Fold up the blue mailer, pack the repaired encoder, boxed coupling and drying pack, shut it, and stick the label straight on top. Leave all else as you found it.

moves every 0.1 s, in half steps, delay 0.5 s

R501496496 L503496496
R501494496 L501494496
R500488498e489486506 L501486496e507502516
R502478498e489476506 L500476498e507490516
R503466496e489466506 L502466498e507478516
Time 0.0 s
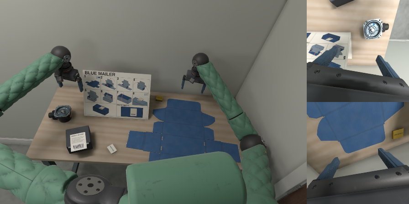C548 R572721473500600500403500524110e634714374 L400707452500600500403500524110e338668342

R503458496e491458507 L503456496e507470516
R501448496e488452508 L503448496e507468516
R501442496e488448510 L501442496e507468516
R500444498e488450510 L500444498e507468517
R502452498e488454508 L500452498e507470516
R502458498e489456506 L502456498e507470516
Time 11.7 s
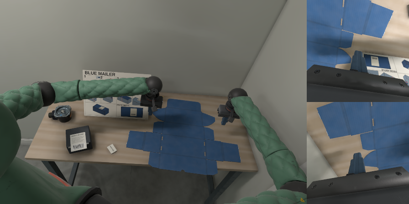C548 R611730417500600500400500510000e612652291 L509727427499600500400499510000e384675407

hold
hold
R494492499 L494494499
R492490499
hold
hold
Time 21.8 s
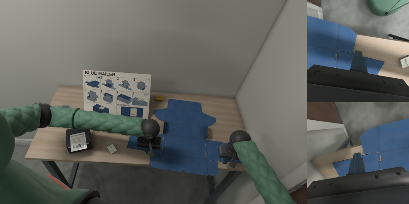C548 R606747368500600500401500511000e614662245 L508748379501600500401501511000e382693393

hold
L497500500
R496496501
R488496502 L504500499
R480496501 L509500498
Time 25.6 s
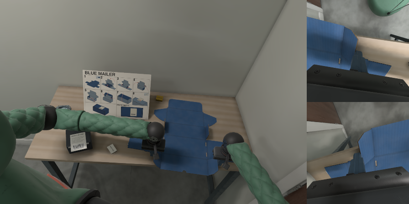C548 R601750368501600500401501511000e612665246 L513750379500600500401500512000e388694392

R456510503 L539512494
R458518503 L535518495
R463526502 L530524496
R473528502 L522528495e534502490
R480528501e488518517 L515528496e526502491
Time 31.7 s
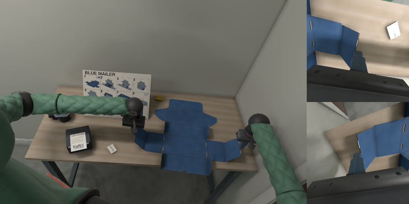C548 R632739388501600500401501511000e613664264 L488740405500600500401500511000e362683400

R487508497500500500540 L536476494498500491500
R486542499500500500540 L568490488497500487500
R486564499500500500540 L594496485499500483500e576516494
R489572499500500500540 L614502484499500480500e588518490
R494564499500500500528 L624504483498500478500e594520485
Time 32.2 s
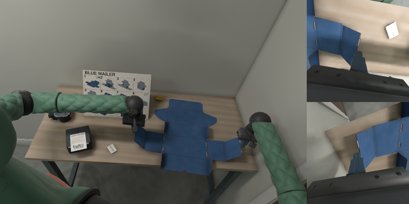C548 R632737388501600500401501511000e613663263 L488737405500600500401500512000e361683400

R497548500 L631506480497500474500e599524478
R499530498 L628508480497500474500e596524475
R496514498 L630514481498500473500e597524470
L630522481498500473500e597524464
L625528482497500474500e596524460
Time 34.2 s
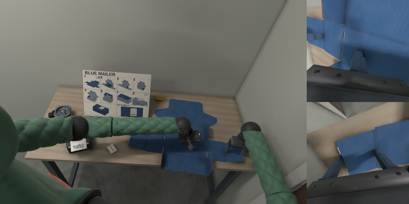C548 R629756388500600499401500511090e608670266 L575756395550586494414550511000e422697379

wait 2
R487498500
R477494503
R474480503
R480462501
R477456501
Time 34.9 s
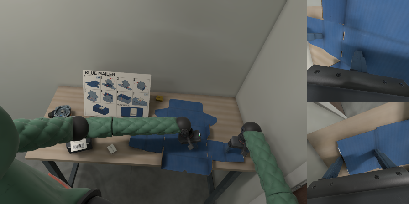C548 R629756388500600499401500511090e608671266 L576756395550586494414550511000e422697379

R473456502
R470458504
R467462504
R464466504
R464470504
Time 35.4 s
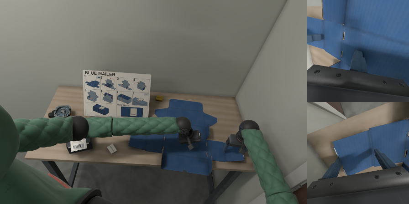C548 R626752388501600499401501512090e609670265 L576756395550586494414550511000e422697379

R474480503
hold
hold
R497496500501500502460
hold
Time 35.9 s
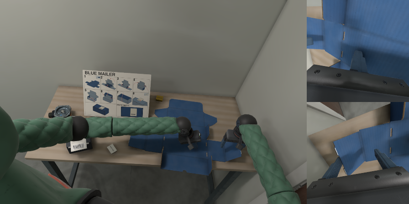C548 R619743389501600499401501512090e610668264 L575756395550586494414550511000e422697379

R499496498
hold
hold
hold
R496498498500500500462
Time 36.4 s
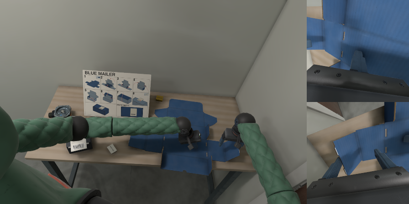C548 R617741390500600500401500512090e610668264 L575756395550586494414550511000e422697379

R496502498
R496504498
R499506498
R499506498
hold
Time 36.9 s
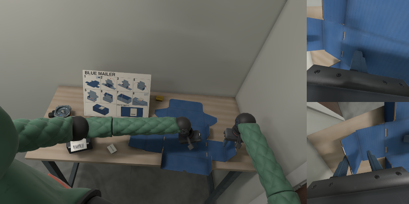C548 R617741390500600500401500512040e610668264 L576756395550586494414550511000e422697379

hold
hold
R497496500500500500497
R497496500500500500497
R497496500500500500497
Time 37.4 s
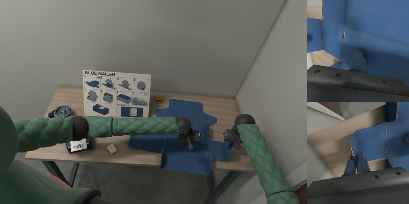C548 R617743390500600500401500512012e610668264 L576756395550586494414550511000e422697379

R497496497500500500497
hold
R497498497499500498497
hold
hold
R499494498500500500506
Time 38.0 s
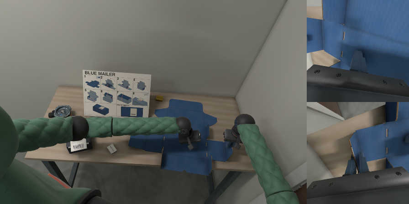C548 R617743390500600500401500512009e610669264 L576756395550586494414550511000e422697379

R496486498500500497500
R492476499501500494500
R487464500499500493500
R481454502501498494500
R471448503501498494500
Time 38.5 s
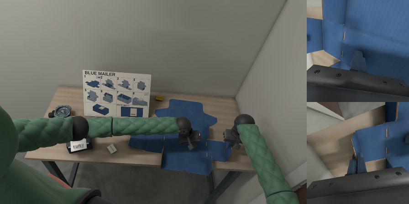C548 R617743390500600500401500512002e610669264 L576756395550586494414550511000e423697379

R463446505501500494500
R453448505501500494500e501494520
R445452506499498496500
R437462508499498496500
R430468509499498496500
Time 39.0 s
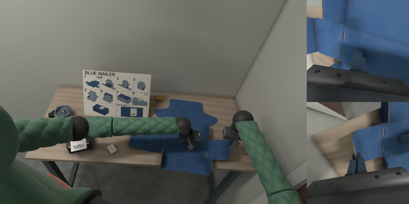C548 R614736390505600499401505512002e611667264 L576756395550586494414550511000e423697379

R425480510500500497500
R427492509500500497500
R431502508500498497500
R440512506500498500500
R460514505
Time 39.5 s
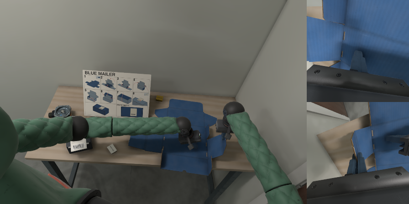C548 R605725391512599498401513512002e612664266 L576756395550586494414550511000e422697379

R483516501
hold
hold
R499514498501500502527
hold
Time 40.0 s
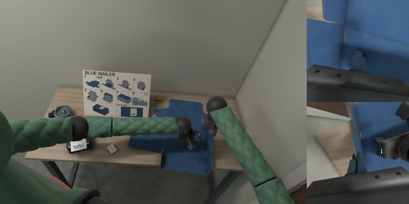C548 R587720393519598497403519512002e609667272 L575756395550586494414551511000e423697379

hold
hold
R499490498
R509472495
R522450495
R532436495
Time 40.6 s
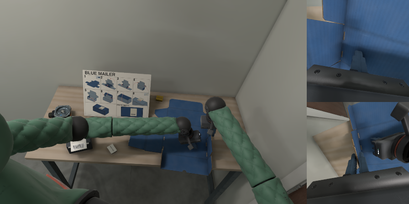C548 R587722393518598497402518512019e609668272 L576756395550586494414550511000e423697379

R533436493
R520460496
R506484498
hold
hold
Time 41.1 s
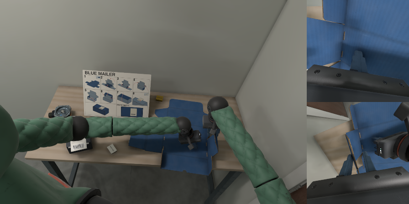C548 R589720393517598498402518512029e610667271 L576756395550586494414550511000e423697379

R487502500501500507470 L482480500
R476506502501500517500 L466456502498500501540
R463514502503500529500 L448436506501500504540
R451522504505500537500e486524499 L431432508500500510540e461480537
R437536505506500542500e480534498 L410446510501500520540e460474543
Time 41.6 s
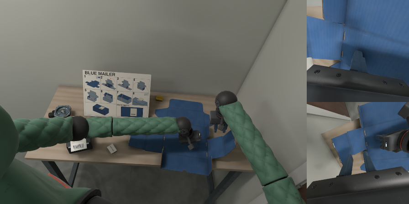C548 R594710392517598498402517512029e612663270 L576756395550586494414551511000e423697379

R428548507506500542500 L391462512504500530540e459470544
R424558508505500537500 L375472515506500539538e457468546
R431560508504500530500 L366474517504500543500e459466544
R431562508505500525500 L361478516504500543500e455466543
R433560506504500520500 L362482515505500540500e452468537
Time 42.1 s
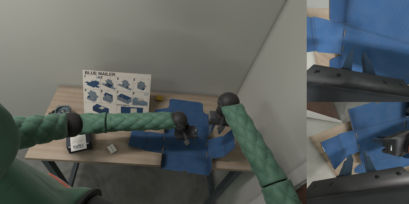C548 R588714393499600499401499512029e611666269 L567746396547588495413548511034e414696384

R430562506504500520500 L361490516504500533500e436476529
R434560505504500520500 L365502515501500523500e423486520
R436562504502500519500 L369516514500500513500e410496510
R441558504503500516500 L379524514e406500502
R450556505502500512500 L400534510500500503500
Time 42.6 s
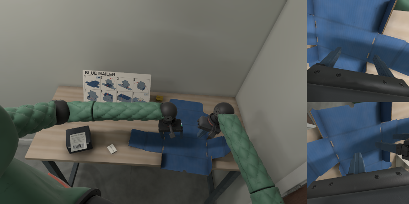C548 R571728395469595503406469511000e604677268 L536738399518598499402518512091e399688396

R460548505501500507500 L424542508
R468544503 L451556504
R477536501 L474562503
R483526501 L490556498
R487518500 L497538500
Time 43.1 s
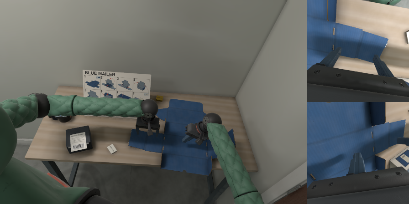C548 R556743397455589505412454510000e595688268 L506739403502600500401501512091e376685400

R493508501 L499520498
R494504499
hold
hold
L508498501e519494508
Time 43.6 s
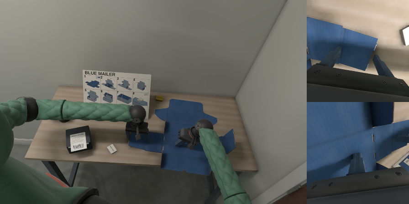C548 R547756398450587505414450510000e590694269 L492754404500600500401500512091e366689396

L517494502e529494507
L521480501
L517464499
R493504498 L520454496
L525452495
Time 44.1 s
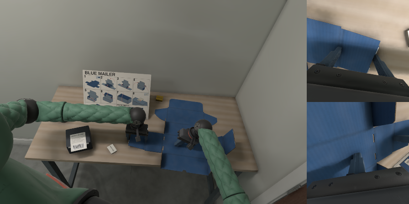C548 R547756398451587505414450510000e589694270 L492756404501600500401501512091e366690395

L527456496
L529462494
L532466495
L533470493500502497500
L525480495
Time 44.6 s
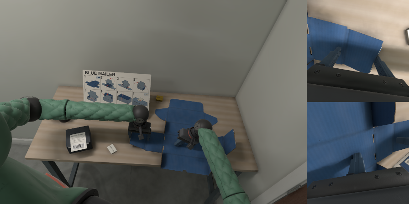C548 R547756398451587505414450510000e589694270 L495752405500600500401500512092e370688397

hold
hold
L497496500499500498460
hold
hold
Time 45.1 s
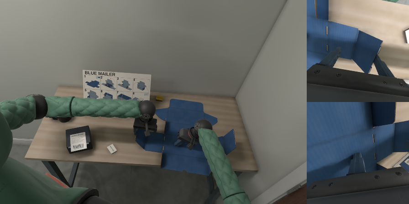C548 R547756398451587505414450510000e589694270 L504742404500600500401500512091e377686399

L499498498502500499500
hold
hold
L496500498500500500462
L496502498
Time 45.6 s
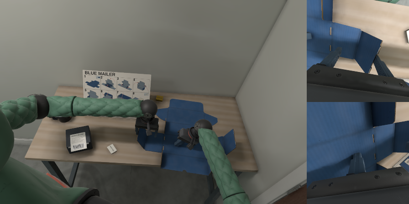C548 R547756398451587505414450510000e589694270 L505741404500600500401500512079e378686399

L497506500
L499512498
L499512498e508500501
L499504498
hold
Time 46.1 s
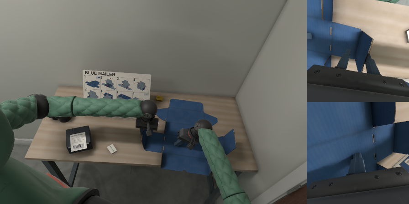C548 R547756398451587505414450510000e589694270 L505741404500600500401500512030e378686399

hold
L497498500500500500497
L497498500500500500497
hold
L499498498500500500497
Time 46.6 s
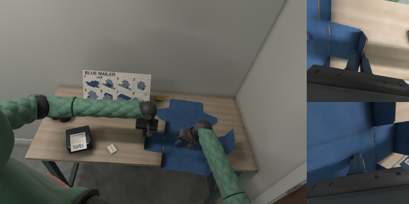C548 R547756398451587505414450510000e589694270 L505744404500600500401500512013e378686399

hold
L499498498500500500497
hold
hold
L499496498
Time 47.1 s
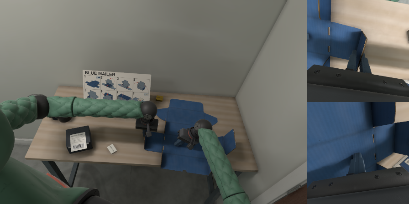C548 R547756398451587505414450510000e589694270 L505744404500600500401500512010e378686399

L500486497
L503476497501500502506
L510464497501500504500
L517456496501500504500
L526448494501500504500
L533446493501500504500
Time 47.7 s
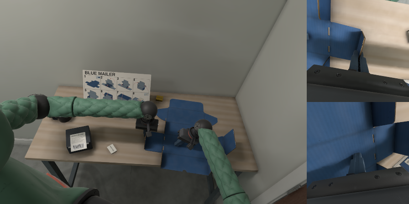C548 R547756398451587505414450510000e589694270 L505743404500600500401500513002e378686399

L543448493501500504500
L552452491501500502500e567478509
L559460490501500502500
L566466489501500502500
L571478488501500502506
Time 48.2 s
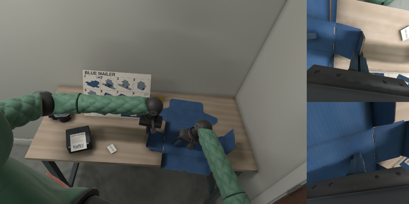C548 R547756398451587505414450510000e589694270 L508734403493600501401493513003e384683402

L571490488501500502500e581472501
L564502489501500502500e572458508
L553510492502500499500e559468503
L529514494e533490496
L507514499500500497506
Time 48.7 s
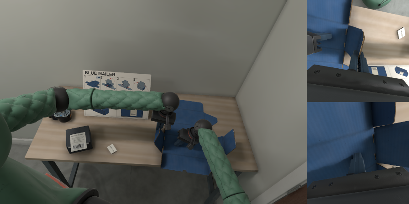C548 R547756398451587506414451510000e589694270 L520723402486599501402486513004e402677404

hold
L492510499
hold
L494510499500498500506
hold
